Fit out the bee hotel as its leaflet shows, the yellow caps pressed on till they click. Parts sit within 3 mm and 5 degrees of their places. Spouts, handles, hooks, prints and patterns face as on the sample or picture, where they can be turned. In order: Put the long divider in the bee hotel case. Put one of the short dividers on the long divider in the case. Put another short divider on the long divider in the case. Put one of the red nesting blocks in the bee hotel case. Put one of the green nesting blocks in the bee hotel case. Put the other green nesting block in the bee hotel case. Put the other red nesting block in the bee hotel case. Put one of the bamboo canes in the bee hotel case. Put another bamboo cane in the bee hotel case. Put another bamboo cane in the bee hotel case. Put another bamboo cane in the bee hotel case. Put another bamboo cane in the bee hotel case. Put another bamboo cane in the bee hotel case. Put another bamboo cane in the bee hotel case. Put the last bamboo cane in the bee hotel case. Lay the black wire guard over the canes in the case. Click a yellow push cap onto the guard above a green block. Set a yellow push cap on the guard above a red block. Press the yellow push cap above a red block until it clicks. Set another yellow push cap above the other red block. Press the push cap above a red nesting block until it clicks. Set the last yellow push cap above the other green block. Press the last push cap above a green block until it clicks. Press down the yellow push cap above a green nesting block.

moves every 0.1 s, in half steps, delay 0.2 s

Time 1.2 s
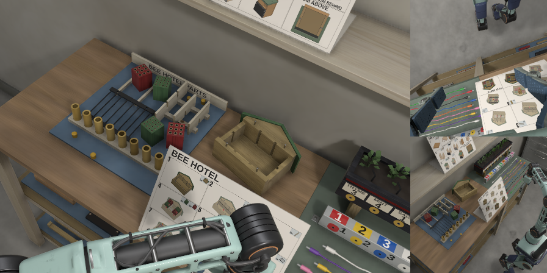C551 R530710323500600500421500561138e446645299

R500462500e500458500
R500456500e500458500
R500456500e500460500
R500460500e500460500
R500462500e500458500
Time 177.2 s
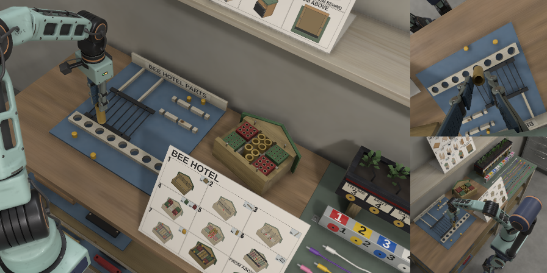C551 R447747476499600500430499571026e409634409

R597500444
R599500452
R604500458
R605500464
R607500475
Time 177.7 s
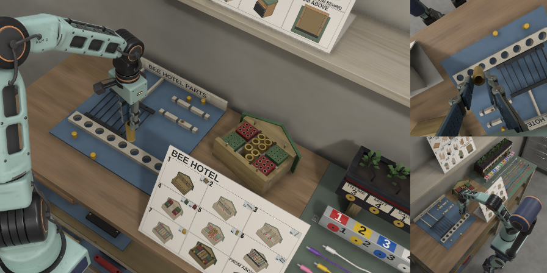C551 R472747460499600500429500571026e421632407

R608500484
R611502492e553532535
R612502498
R613500507
R612500512
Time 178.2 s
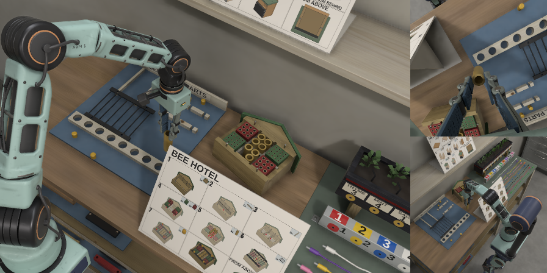C551 R502747455499600499429500571026e437639416

R609500516
R609502516
R611502515
R609504516
R608508517
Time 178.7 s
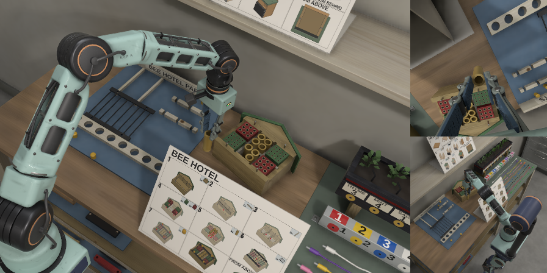C551 R532747458499600498429500571026e459655422

R598512516
R566518511
R533518508
R510510505502500496500
hold
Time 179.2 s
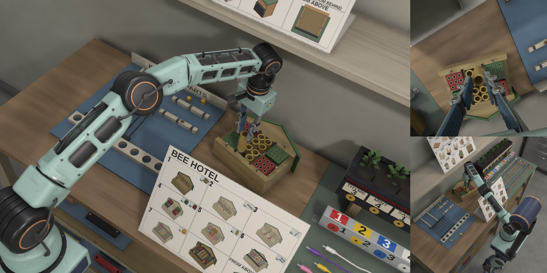C551 R555750461498600498429500571026e478674420

hold
R500500500
R500502500
R500506500499500503500
R500510500
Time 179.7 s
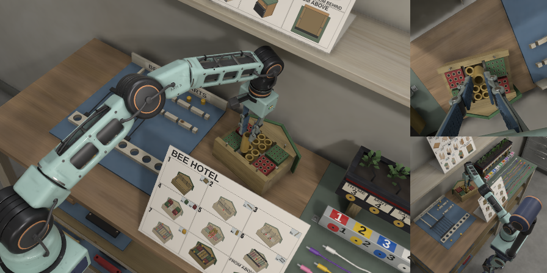C551 R556752462500600499429500571026e479675420

R502516499
R500516500501502502500
R500518500
R501520502500500500500
R500522500
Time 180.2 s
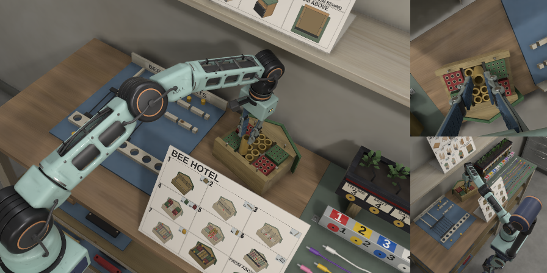C551 R556756462498600500430499572026e481677420

R498524501
R500532500
R500540500
R500544500e497518511
R500544500
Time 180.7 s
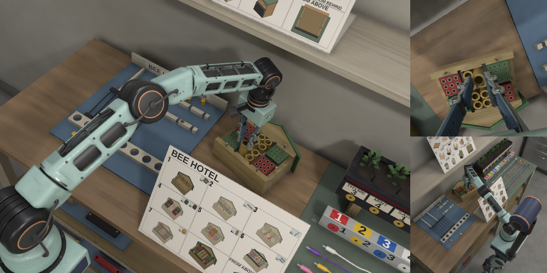C551 R556764462498600499430499571026e481680421

R500536500
R500522500
R498510501
hold
hold
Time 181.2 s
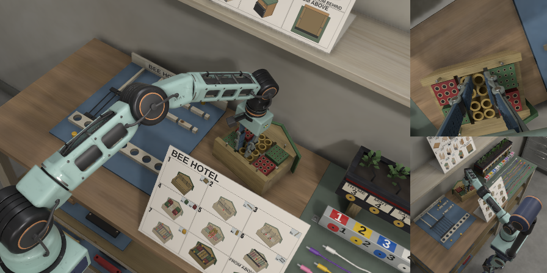C551 R556772462498600499430499571026e481684423

R502500499
R502500499500500500510
R500500500500500500509
hold
hold
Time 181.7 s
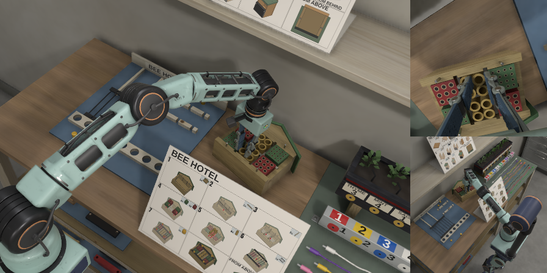C551 R556772462498600499430499571035e481684423

R500498500
R500484500
R494468502502498499506
R473452510
R446448522502496499500
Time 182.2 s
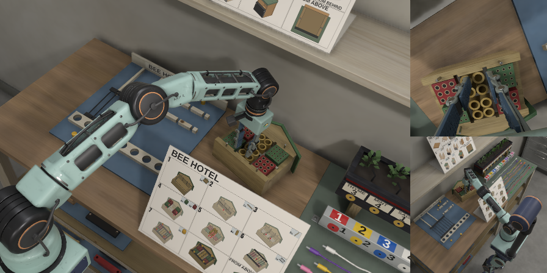C551 R556769462499600500429499571035e480681423

R421464533502494496500
R405486536502494496500
R398496541503496498500e415448523
R400498540503496498500
R400500540501494497500
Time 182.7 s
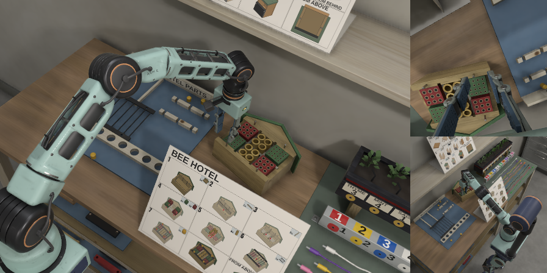C551 R535761471502600503427499568041e460664427

R398500541501494497500
R399500542503494498500
R401500541503494498500
R398500541503494498500e433480502
R398500541503496498500e432484500
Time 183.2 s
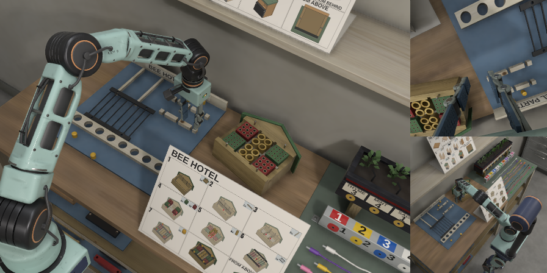C551 R507761482505600506423500564041e441654429

R401500539503496498500e438486499
R401500539503494498500
R400502540503494498500
R401506541502494499500
R401514541502494499500
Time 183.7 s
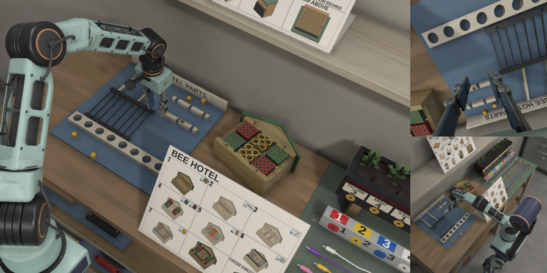C551 R480761493507599510420500560041e423650428

R402524540503494498500
R407540537505496497500e445520511
R415554534505496497500
R434572527503494498500
R454582517503494498500
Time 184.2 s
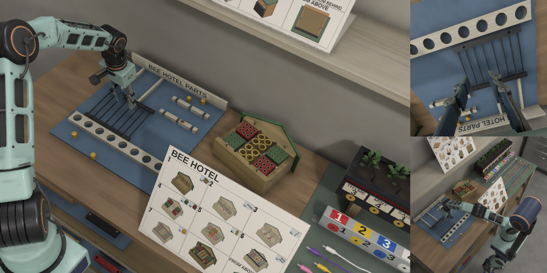C551 R454769504509599513417500556041e409654430

R478570509
R492546503502498499500
R500522500
hold
hold
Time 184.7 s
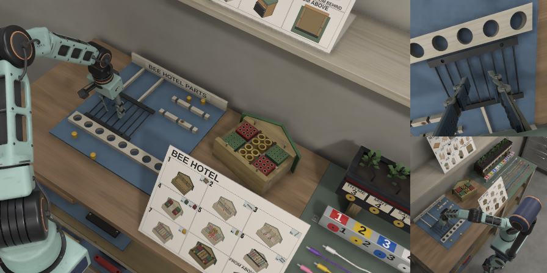C551 R448785506511598515415501553041e406661435

hold
R501504502
R501510502
R502518499
R501522497
R499520498
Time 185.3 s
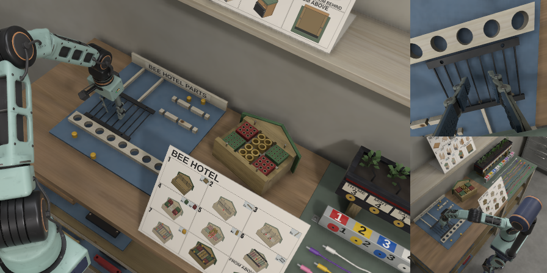C551 R448786506510598515415501553041e407663436

R500512500
R501506502
hold
R500500500
R500498500500500500479
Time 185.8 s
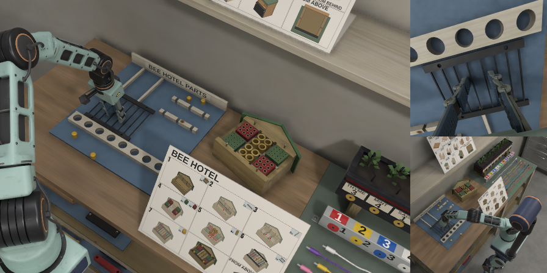C551 R448790506510598515415501553041e407664437

hold
R500500500
hold
hold
hold
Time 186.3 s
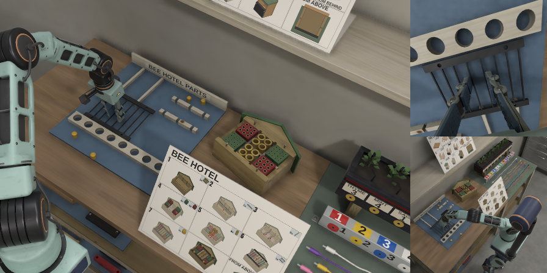C551 R448790506510598515415500553031e408664437

hold
hold
R500488500
R502468499
R508436497500502500500
R516414492498504501500e497460473
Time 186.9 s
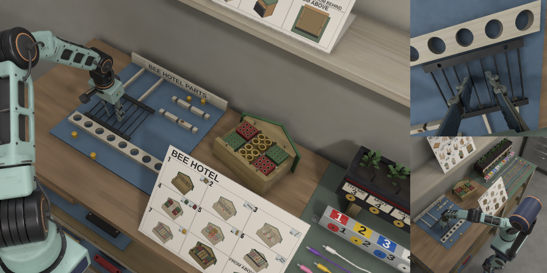C551 R448787506510598515415501553031e407662436

R533406489498506501500e504458472
R549414484497504502500e517460475
R569426475497504502500
R581444470499506503500
R591460469498506501500
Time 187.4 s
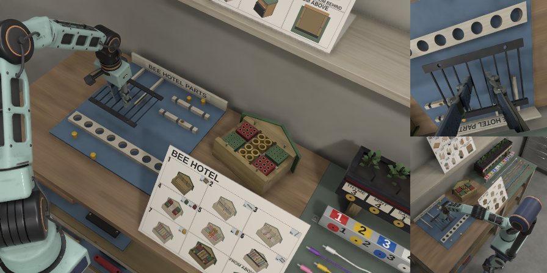C551 R459764502509599513418500557031e411651429

R595472466498504501500
R599484466498504501500
R599492466500506500500
R598498464499506498500e548510505
R600498463497504499500e549516507
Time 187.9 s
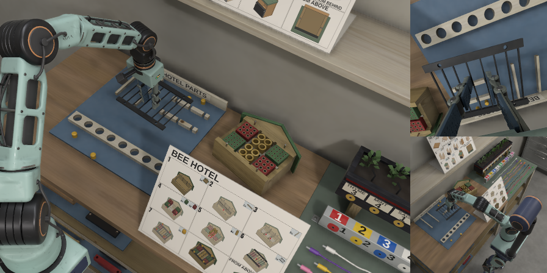C551 R485757493508599511421499561031e426648427

R599500466498504501500e555518505
R599500466500506500500
R600500463500506500500
R596498465500504500500
R596500465498504501500
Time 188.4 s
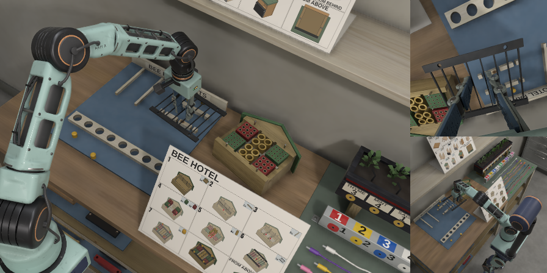C551 R512757483508599509424500564031e442653428

R598500464498506501500
R598502464
R598502464499504498500e565540494
R599502466499506498500e571548493
R599506466500506500500e576554485
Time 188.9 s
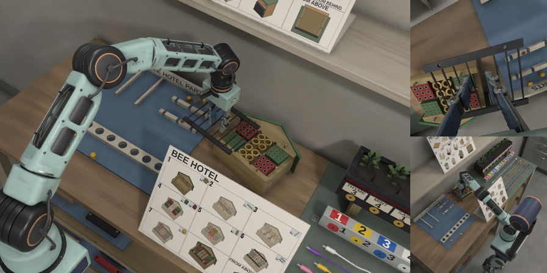C551 R539757473507600507426500567031e461663426

R596512465500504500500
R586518467500504500500
R557522478
R528526492
R507516500
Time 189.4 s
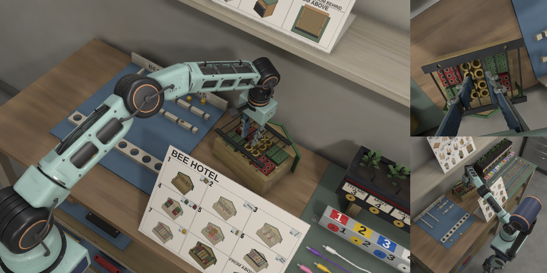C551 R562762464505600506429500570031e480679421

hold
hold
hold
hold
R500500500505502497500
R499502498509504492500
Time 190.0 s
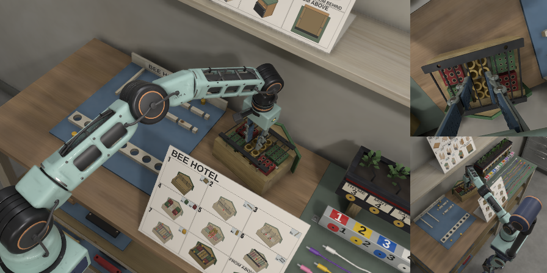C551 R563764464506600506429500570031e481680421

R498504497507502493500
R497506499
R500512500
R501512502
R500514500
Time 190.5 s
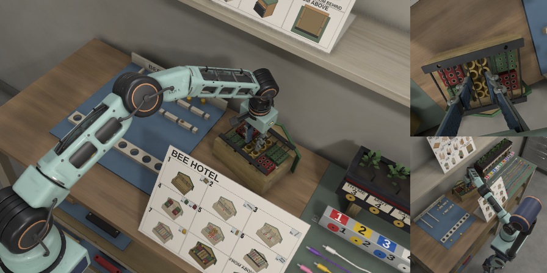C551 R563765463510599511430499571031e478675421

R500514500
R500516500
R500514500
R500512500
R500508500
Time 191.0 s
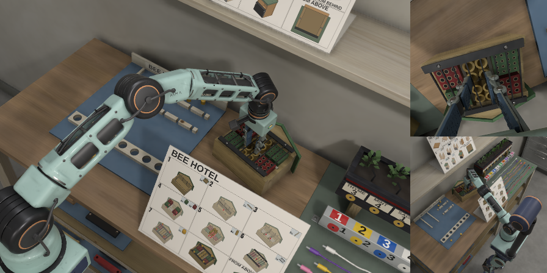C551 R563770464510599510430500571031e478677422

hold
hold
hold
R500502500500500500510
R500502500500500500506
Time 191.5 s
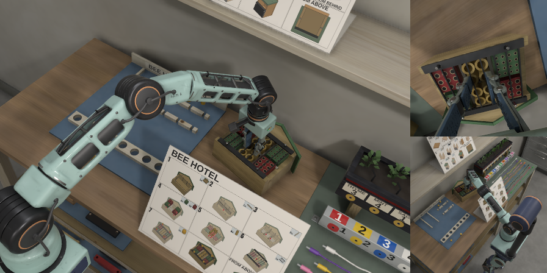C551 R563771464510599511430499571031e479677422

hold
hold
R497492499
R497478499
R481470500500500500493
R450468499498500501500
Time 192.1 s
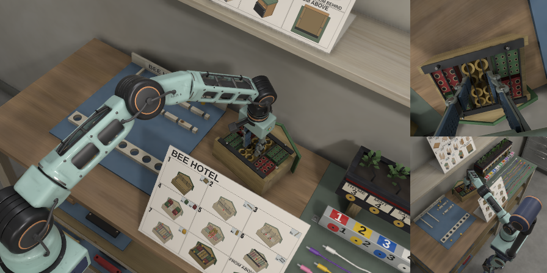C551 R563770464510599511430499571037e478676422

R420474501497500502500
R404484501e426440518
R398496500497500502500
R393498499496500505500
R395498498
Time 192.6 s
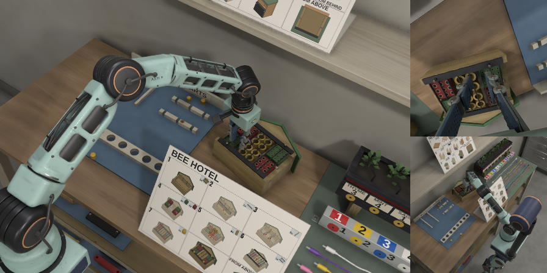C551 R545764464509599510430500571030e461660425

R396500500497500502500
R396500500495500503500
R394500501
R398500500496500505500e436470493
R396500500e435474491
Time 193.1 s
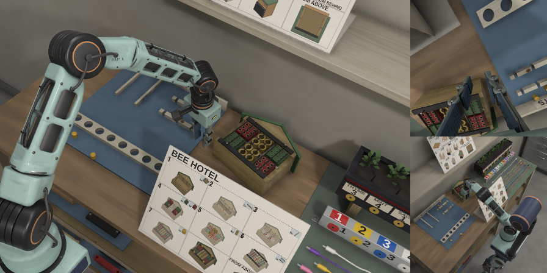C551 R516764464507599507430500571030e442648423

R396500500498500504500
R397500498495500503500
R396500500495500503500
R394500501
R397500498498500504500
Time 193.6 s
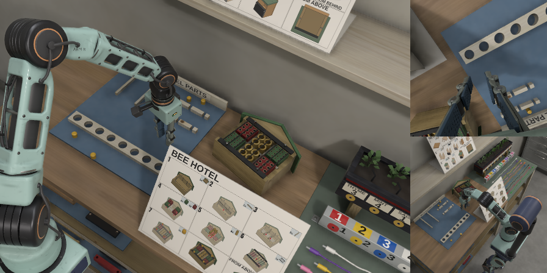C551 R487764464505600504430500571030e425640418

R397502498496500505500e449488483
R397508501e447492484
R397512501498500504500e451494486
R397522498498500504500
R402534498498500504500
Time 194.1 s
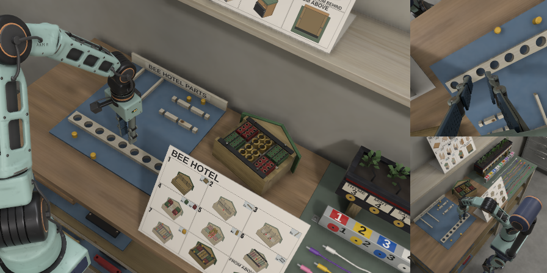C551 R459765464503600502430501571030e410636413

R415550499498500504500
R436566500497500502500
R461566501497500502500
R481552500
R496530500
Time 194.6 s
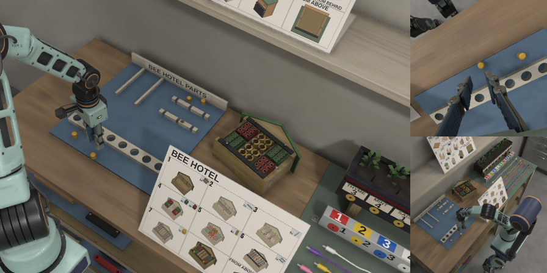C551 R436778463501600499430501571030e402642418

R500512500501500502500
hold
hold
hold
R500506500
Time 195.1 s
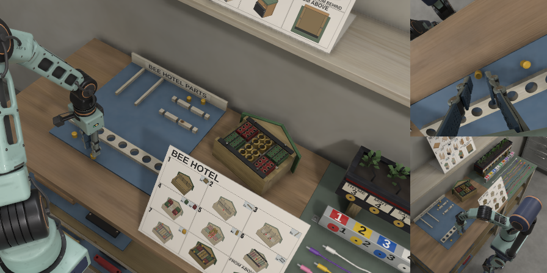C551 R435783464500600499430501572030e403644420

R500512500
R500522500
R499530498
R499526498
R500516500
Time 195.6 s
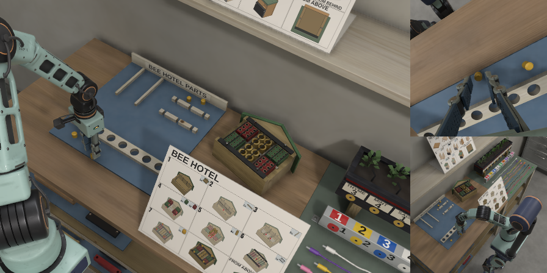C551 R435788463500600499430501572030e404646423

hold
R500502500
R499500498501500502470
hold
R500500500500500500500
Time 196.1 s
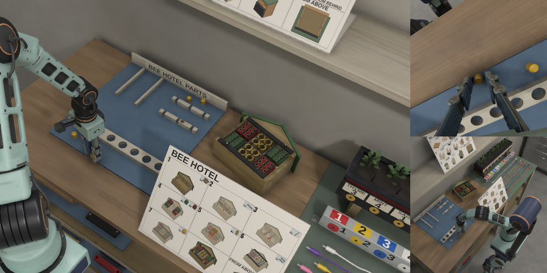C551 R435790463500600500430500572029e405647424

hold
hold
hold
hold
hold
R500482500
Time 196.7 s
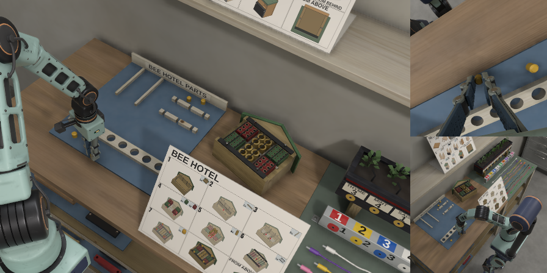C551 R435790463500600500430500572017e405647424

R503462501
R512432500e488468463
R524412501
R544410503
R569418504
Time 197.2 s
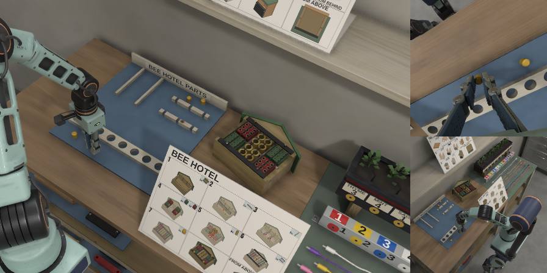C551 R437777463500600500430500572017e404640416

R588434504
R598454502
R608468506
R610480506e547516525
R610492506e548522531
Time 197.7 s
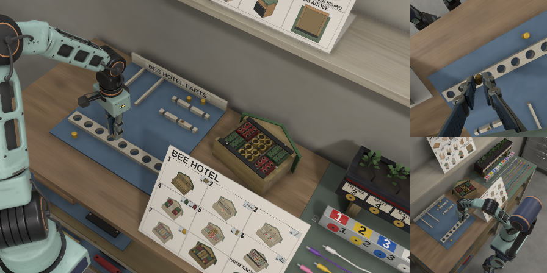C551 R461760464499600499430500572017e414636413

R611498503501498497500e554526532
R614500504
R612500505
R609502504
R609502504
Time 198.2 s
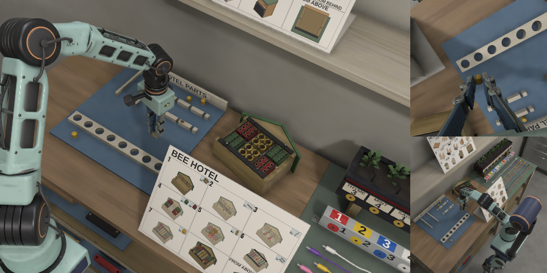C551 R491759465500600499430500571017e430644422

R612500505
R612500505
R611502503e575552514
R611506503e577558510
R606508504e580562504
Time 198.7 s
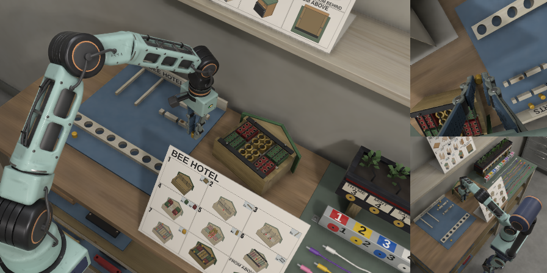C551 R522759466499600499430501571017e451656427

R595510504e576560497
R566518503e554550499
R534522502
R513514501
R501502502502498499500
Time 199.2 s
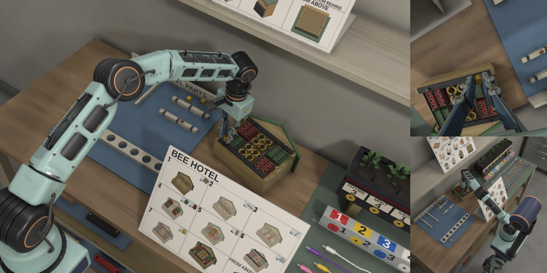C551 R542763467499600499430500571017e467670427

hold
R500500500500500500500
R500500500
R500500500
R500504500
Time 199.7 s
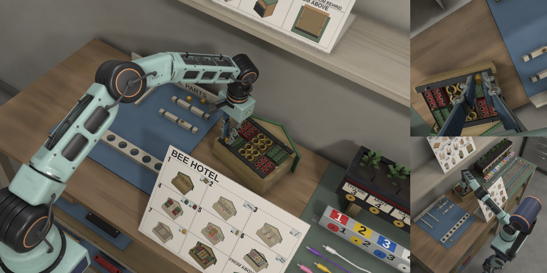C551 R543764467500600499429500571017e468671427

R500510500
R500514500
R500514500
R500514500
R500518500
